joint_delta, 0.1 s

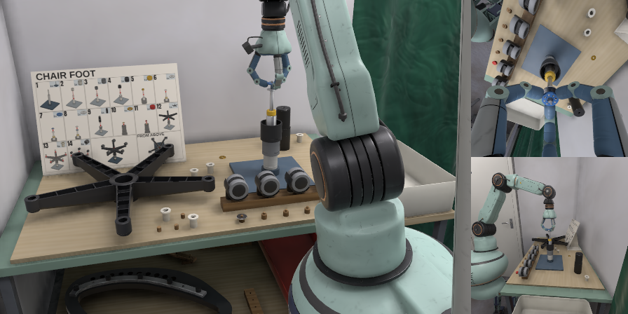R joints 98 25 86 10 71 -11, -71 -522 274, 0 0 -100, -2 -100 0, 20, tips 0 -18 132, 16 9 132, -14 9 132. Torso joints 216. Base. Camera 294 576 581, -21 -89 -40, -97 24 -2

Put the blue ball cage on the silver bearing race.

R498501506500492501485t500502498i496497497m505499498 B500500500
